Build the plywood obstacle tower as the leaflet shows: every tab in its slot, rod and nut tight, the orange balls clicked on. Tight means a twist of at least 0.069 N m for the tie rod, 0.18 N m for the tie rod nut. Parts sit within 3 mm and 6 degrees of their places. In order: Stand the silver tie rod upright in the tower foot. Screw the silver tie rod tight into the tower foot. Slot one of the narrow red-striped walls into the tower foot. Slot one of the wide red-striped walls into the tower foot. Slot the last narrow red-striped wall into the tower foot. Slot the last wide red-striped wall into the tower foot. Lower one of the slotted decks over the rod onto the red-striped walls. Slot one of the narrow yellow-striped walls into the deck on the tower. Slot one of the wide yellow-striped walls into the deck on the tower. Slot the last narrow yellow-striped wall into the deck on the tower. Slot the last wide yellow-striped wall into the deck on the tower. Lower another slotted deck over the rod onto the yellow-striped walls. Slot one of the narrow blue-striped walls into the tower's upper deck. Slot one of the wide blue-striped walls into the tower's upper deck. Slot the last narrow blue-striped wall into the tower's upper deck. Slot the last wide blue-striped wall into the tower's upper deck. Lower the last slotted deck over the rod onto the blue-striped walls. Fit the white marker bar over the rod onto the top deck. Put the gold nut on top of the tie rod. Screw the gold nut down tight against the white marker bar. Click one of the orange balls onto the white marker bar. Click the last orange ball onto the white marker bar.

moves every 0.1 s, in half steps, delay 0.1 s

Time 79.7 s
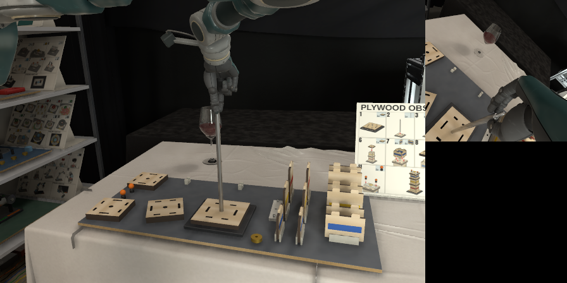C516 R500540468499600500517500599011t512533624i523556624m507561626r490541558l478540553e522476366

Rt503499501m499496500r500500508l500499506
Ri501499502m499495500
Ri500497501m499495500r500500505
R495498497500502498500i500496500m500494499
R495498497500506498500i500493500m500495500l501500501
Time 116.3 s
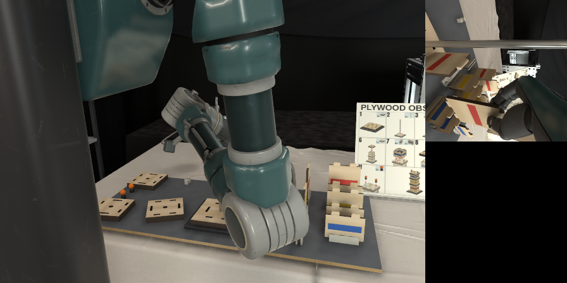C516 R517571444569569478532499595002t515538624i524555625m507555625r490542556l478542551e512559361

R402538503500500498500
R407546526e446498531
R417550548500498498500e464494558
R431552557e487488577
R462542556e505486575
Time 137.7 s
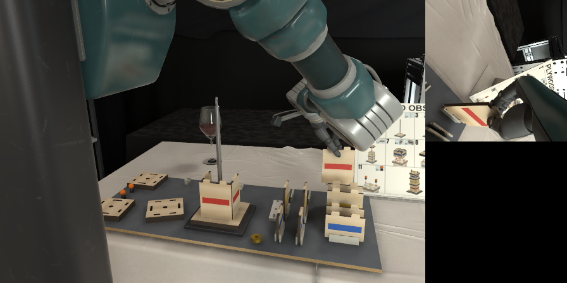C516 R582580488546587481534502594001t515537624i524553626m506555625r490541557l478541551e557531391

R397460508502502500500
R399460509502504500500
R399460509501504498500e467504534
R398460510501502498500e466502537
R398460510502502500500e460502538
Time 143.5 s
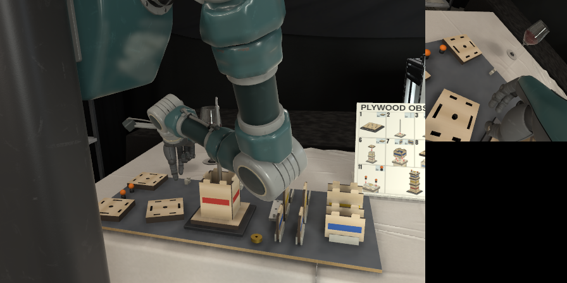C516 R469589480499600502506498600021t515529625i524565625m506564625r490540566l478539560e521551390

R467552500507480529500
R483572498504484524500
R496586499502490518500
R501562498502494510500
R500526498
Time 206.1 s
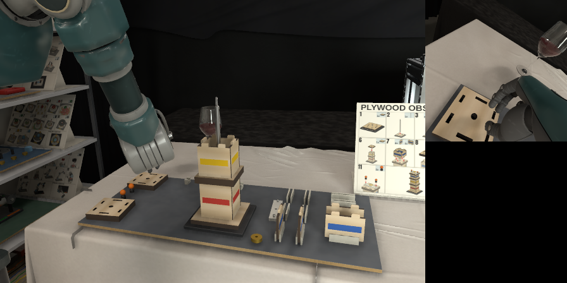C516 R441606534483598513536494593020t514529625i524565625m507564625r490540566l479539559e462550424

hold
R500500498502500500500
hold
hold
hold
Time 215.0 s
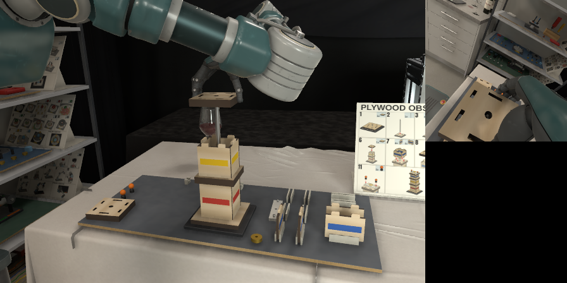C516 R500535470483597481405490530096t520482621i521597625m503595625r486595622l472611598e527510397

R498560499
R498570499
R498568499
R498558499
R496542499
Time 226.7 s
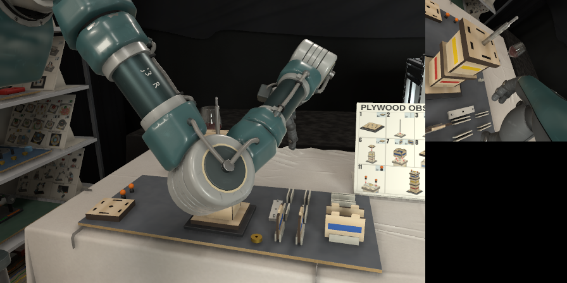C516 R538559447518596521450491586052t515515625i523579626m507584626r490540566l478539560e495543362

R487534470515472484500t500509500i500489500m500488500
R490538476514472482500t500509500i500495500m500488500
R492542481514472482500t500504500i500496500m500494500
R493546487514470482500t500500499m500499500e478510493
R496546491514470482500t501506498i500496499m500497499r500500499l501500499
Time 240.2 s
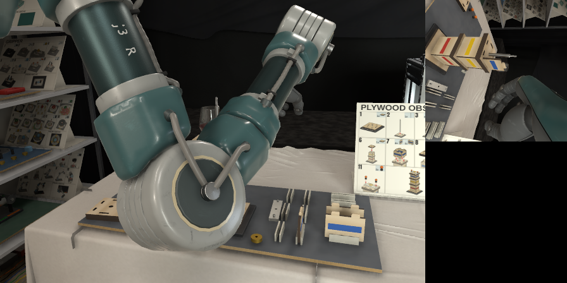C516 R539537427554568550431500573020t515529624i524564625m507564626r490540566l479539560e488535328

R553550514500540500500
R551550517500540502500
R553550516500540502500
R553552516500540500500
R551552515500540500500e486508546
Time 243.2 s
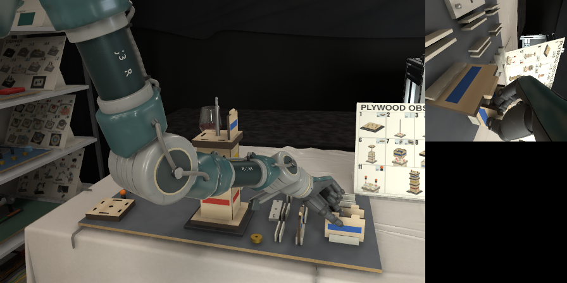C516 R568605434566571476534501594002t515536624i524554625m506553625r490540565l479539558e476539367

R500458498i499494498r500500497l501501498e511502477
R500448498m499494497l500500498e521500466
R498450499r500500497l500500498e527498465
R496470501r500500497l500500498e518498479
R498488500
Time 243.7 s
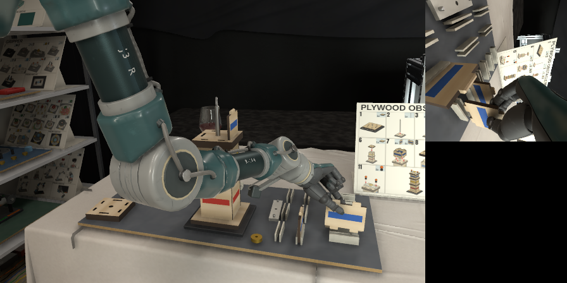C516 R568596434566571476534501594002t515537624i524553625m506553625r490540561l479539555e479540361

R498496500r500501497l500501498
hold
R494490499
R475460500t502511497r499501499l500501499e506500472
R453428501e511500452
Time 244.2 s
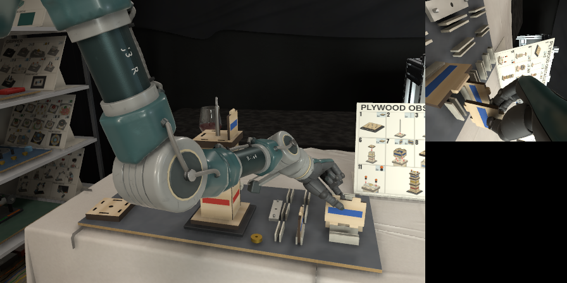C516 R568593434566571476534501594002t515537624i524553625m506553625r490541557l479540552e480540358

R433416501e505502450
R419420505r500502499l500501499e487504464
R413424506500498498500e491502469
R413424506e493500477
R413426504e504498481
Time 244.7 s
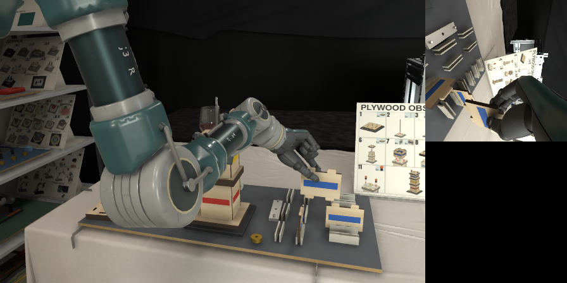C516 R549572435567570477533500595002t516537624i524554625m506553625r490543556l478542551e479540347

R413426504e496500493
R413426504e486504503
R413426506e498502511
R412426508498498499500e504500518
R414426510e514498525
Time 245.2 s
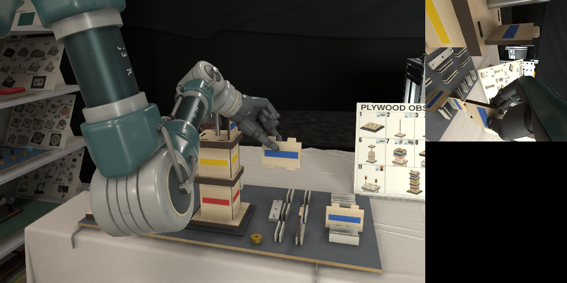C516 R530555437567570477533500595002t516537624i524554625m506553625r490543556l478542551e477541347

R409432515e507498539
R409438523500500500500e511496555
R406452538e513494571
R410468552e505492581
R415490565500500498500e478494581
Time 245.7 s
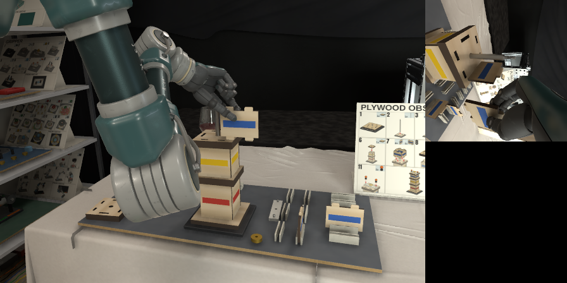C516 R507539442568570478531500595002t516537624i524554625m506553625r490543556l478542551e480540358

R424508569e461496571
R456524558
R489528540t501511496m500495498
R507520519
R503508505
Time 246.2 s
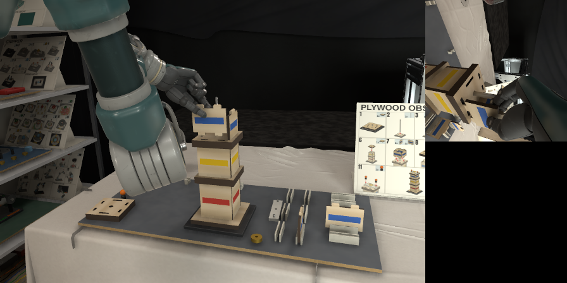C516 R493542458569569477531500595002t516537624i524554625m506553625r490543556l478542551e474539373

hold
hold
hold
hold
R500500502500498500500
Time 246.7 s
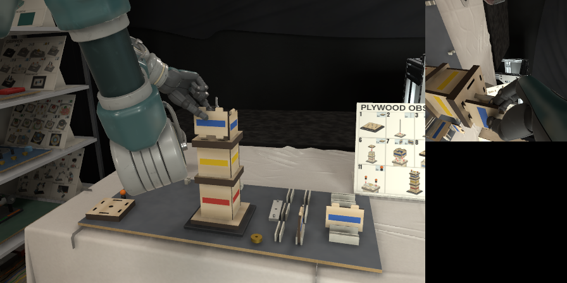C516 R493543459568569478531500595002t515537624i524554625m506553626r490543556l478542551e474539373

R501504504
R501504504500498498500
R498504500
R498506499
R498510499
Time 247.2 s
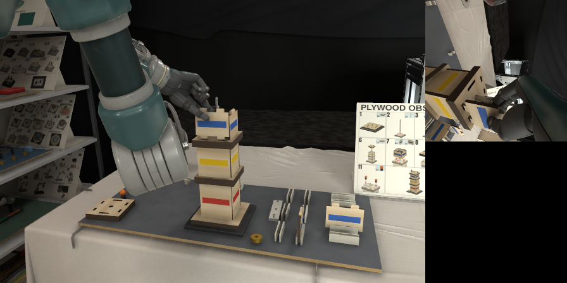C516 R494544459569569478530500596001t516537624i524554625m506553626r490543556l478542551e475539373

R498512499
R498512499
R498508499
hold
hold
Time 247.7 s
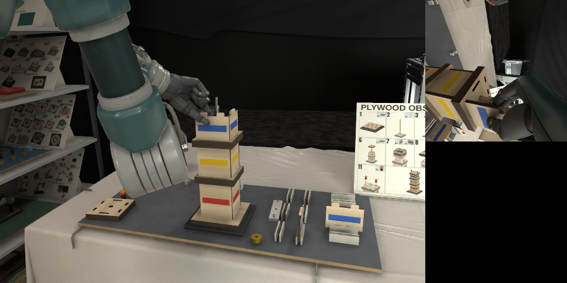C516 R494547459569569478530500596001t515537624i524554625m506553626r490543556l478542551e475539372

R498500499t501505498i499497499m500497498
R496498499t501500500i500499500m500499500
R496494499t500499500i500501500m500501500
R494486501t500499500i500502500m500502500
R490462502t500499500i500503500m500503500
R484438504t500498500i500503500m500503500
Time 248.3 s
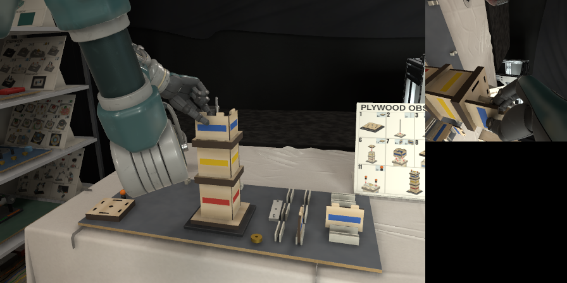C516 R494546459569569478530500596005t515535624i524555625m507555626r490543556l478542551e475539372

R484420504t500493500i500508500m500509500r500499504l500498503
R488416501500498500500t500495500l500499503
R505428495499490502500r500498507l501498506
R523450486497478505500l501499503
R548484476497470505500r500500503e567496460
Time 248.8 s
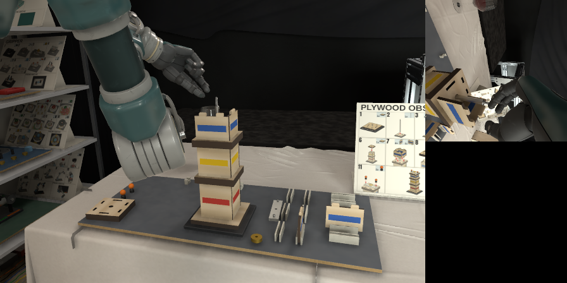C516 R492527460569569480527501596019t515529624i524563625m507564626r490542560l478541554e474536381

R564516468497466507500r500500502l500500502e587498426
R574532464496464507500i499501500r500500502
R576536464496462507500
R574536466497462507500r500500502l500500502
R574536466497462507500r500499501
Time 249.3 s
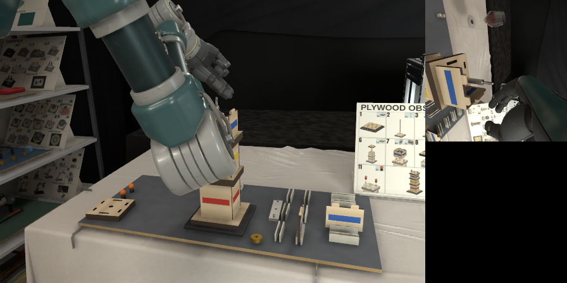C516 R509531454568573499496505600020t515529624i524564625m507564626r490541565l478540558e493535363

R574536464497462507500
R576538466497464507500l501499501
R576538466496464509500
R574538466496462509500
R569540469498462509500e557430435
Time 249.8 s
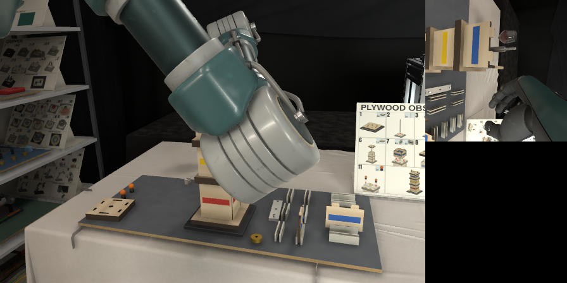C516 R529541446560577519463506593020t515529624i523565625m507564626r490540566l479539560e512524338

R561546471497462507500
R552554475497464507500
R542560480496464507500
R531568484496464509500e518480508
R522574489498462509500
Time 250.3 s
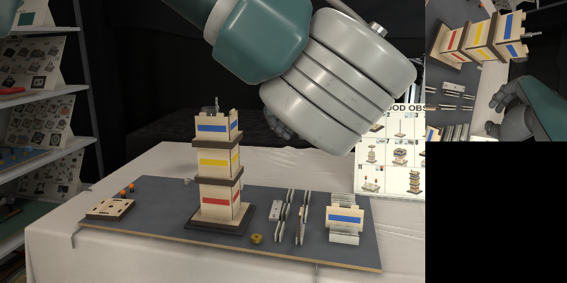C516 R544554439546582534434506575020t515529624i523565625m507564626r490540566l479539560e524507327

R510582491497462507500
R505586495497462507500
R500592498496462507500
R498594500497464507500
R498598500497470505500
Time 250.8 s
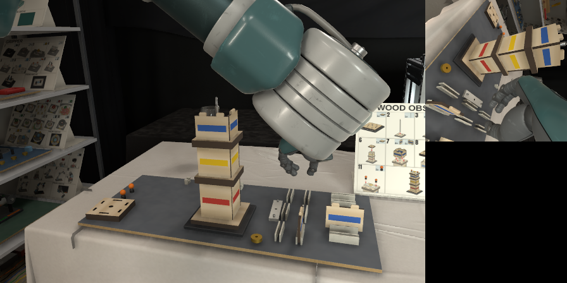C516 R548576438526586544413502549020t515529624i523565625m507564626r490540566l479539560e523513337

R500596498499478502500
R497562497
hold
hold
hold
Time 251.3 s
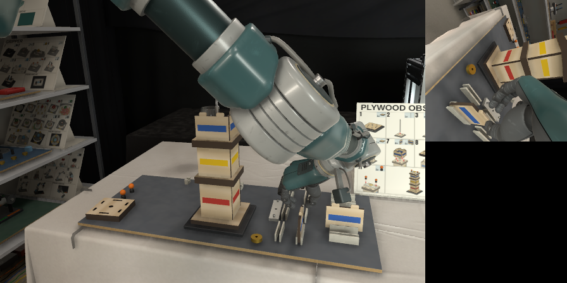C516 R547595438516587547406499534020t515529624i523565625m507564626r490540566l479539560e518519351

hold
R498500500
R498508500t500504500i500495500m500494500
R498524499500498500500
R498536499t500504500i500495500m500494500
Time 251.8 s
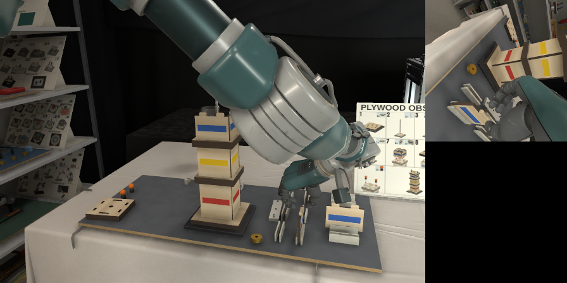C516 R547596438517587547406500534019t515530624i523564625m507563626r490540566l479539560e518519352

R500542498t500504500i500495500m500494500
R498532499t499504500i500495500m500494500
R498514499i500495500m500494500
Rt500504500i500494500m500495499
Rt500501500i500497500m500498499
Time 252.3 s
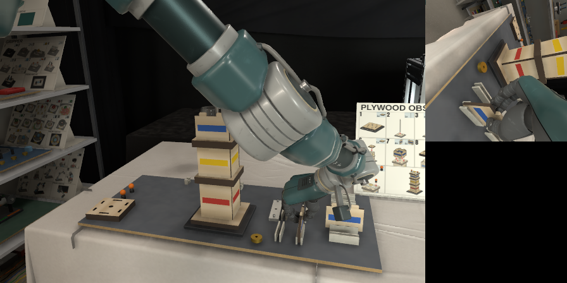C516 R547604438516587547406499533004t515535624i523555626m507554626r490540566l479539560e516521359

Rt501506498i500498499m499497498l500500499
Rt501510496i499497498m499495497r500500497l500500497
R498488499t501513496i499496498m499494497l501500497
R498468499i499496498r500500497
R497450497i499495498r500500497l501501497
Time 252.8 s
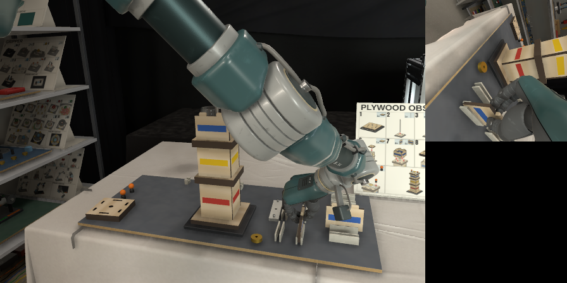C516 R547603438516587547406500533002t515536624i524554625m506553626r490540564l479539558e516521358

R498446499m500493497
R496458499r500500497
R496478499r500500497l500500498
hold
Rr500501497l500500498
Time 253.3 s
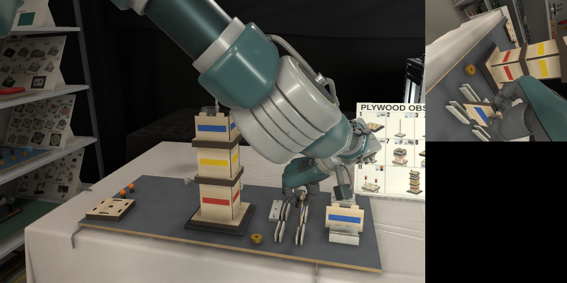C516 R547593438516587547406500533002t515537624i524554625m507553626r490540560l479540554e519519351

hold
R498474499
R498432499r499501499l500501499
R500398498e535462457
R498388499
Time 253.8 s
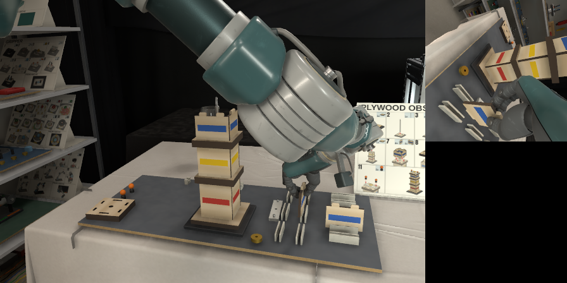C516 R547585438516587547406500533002t515537624i524554625m507553626r490541557l479540552e520517348

R498388499r500502499l500501499
R496388501
R496388501
R498388499
R494388501
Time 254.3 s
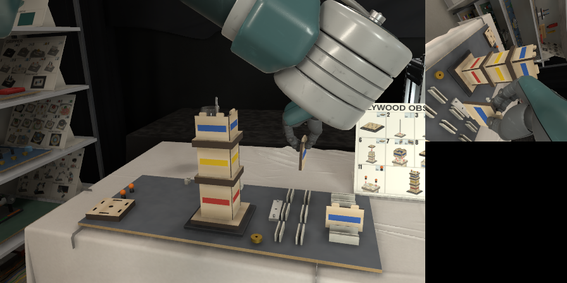C516 R547556438517587547406500533002t515537624i524554625m507553626r490543556l478542551e529506338

R483390506
R465402516
R441420530
R423438541501498498500
R411452548
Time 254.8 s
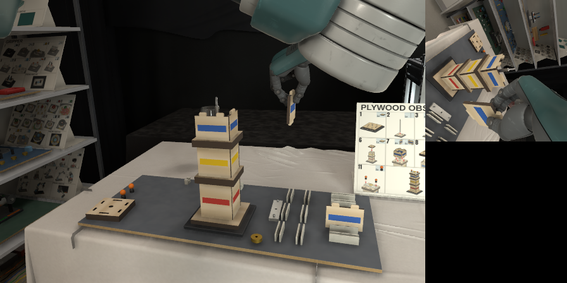C516 R539531443517587547406500533002t515537624i524554625m507553626r490543556l478542551e534497338

R407460549502498500500
R405462549502498500500
R407464549504496499500
R407464549
R405464549502498500500
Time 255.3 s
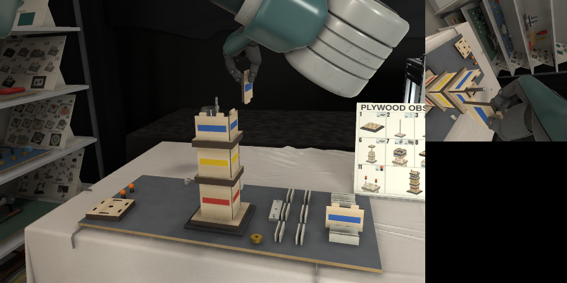C516 R516521456517586549405501531002t515537624i524554625m507553626r490543556l478542551e533500349

R405462551501498498500
R409480548
R415512542502498500500
R436552532
R466584514502498500500
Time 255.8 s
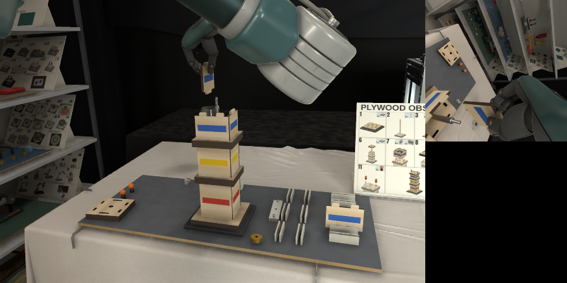C516 R493518469517585550405502530002t515537624i524554625m507553626r490543556l478542551e528505368

R488604503
R497608497502500500500
R497586497
R498544499
hold
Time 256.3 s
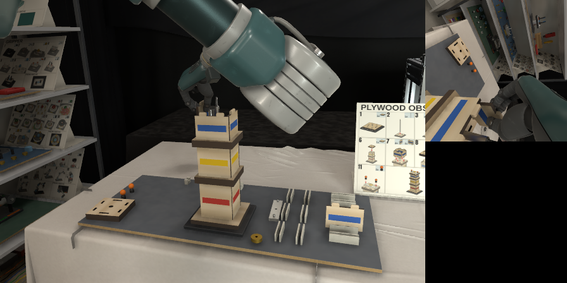C516 R491542470517585550404502530002t515537624i524554625m507553626r490543556l478542551e522514364

hold
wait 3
R498496499
hold
hold
R496498499
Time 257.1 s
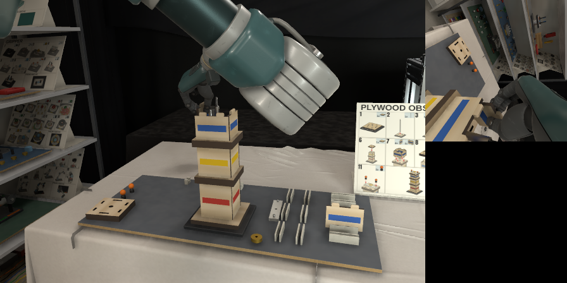C516 R491542470517585550404502530002t515537624i524554625m507553626r490543556l478542551e522514364

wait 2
R495502495
R494504493500498500500
R495506495
R495506497
R496508499
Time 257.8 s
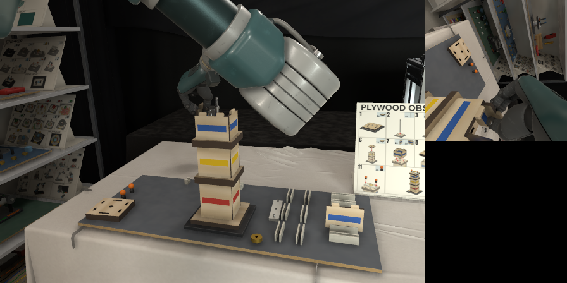C516 R490543470517585551404502529002t515537624i524554625m507553626r490543556l478542551e522514363

R498508499
R498512499
R497512497i499496498m498493496
R497508497
R498502499
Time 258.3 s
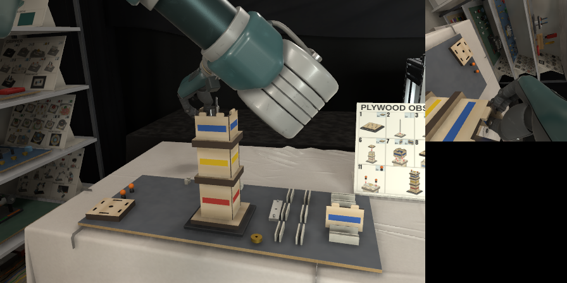C516 R490545470517585550404502529002t515537624i524554625m507553626r490543556l478542551e522515363

hold
hold
Rt501509497i499497499m500495498
R496496499t500503499i500499500m500498499
R495492497t500499500i500501500m500501500
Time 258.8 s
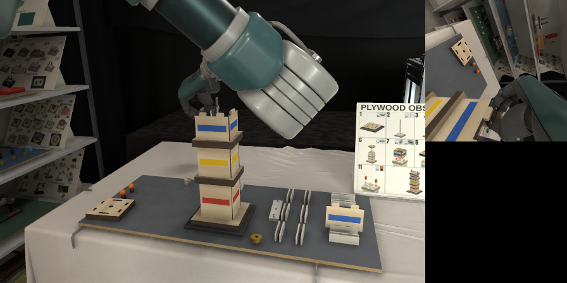C516 R490546470517585550404502529002t515537624i524555625m506553626r490543556l478542551e522515363

R495486497t500499500i500501500m500501500
R496464491t500498500i500502500m500502500
R494442483500502500500t500498500i500503500m500502500
R493440463500508500500t500494500i500506500m500507500r500499501l500499501
R494454442500516500500i500507500m500509499r500497503
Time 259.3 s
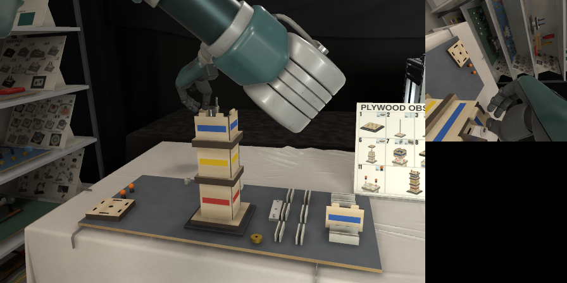C516 R490537467517585551405502530008t515534624i524557625m506556626r490543556l478542551e523513362

R497476418500526500500r500498506l501498505
R503492407500534500500t500499500i500503500r500499504l501499504
R512506413500538502500r500500503l501498504e505484400
R524516429500538502500r500500502l500500504e497486410
R542526451498538500500r500500502l500500504e493490426
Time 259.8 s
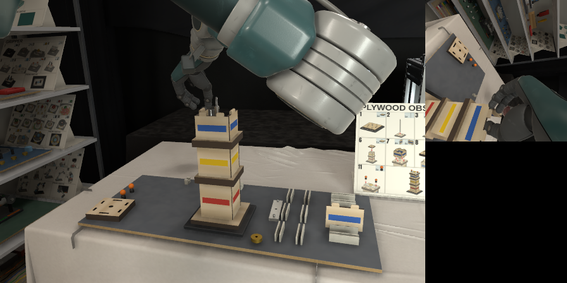C516 R492534446529585544416501554020t515529624i524564625m506564625r490540562l479539556e528508342

R556532468498538500500r500500502e490494441
R570540484500538500500r500500502e486502456
R579544494500538500500r500500502e480512468
R585548503500538500500r500500502e477520483
R586550507500538500500e476526493
